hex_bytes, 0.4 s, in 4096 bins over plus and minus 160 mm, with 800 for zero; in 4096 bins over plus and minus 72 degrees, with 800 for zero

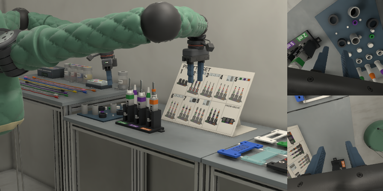R 203 317 1836, 0 100 0, -71 0 -70, 46. L -164 412 2286, 10 100 0, -1 0 100, 29. Camera 591, 0 20 98, 100 0 0

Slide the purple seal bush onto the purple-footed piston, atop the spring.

803801800800800800952A16A84B4680587D8B3BC4
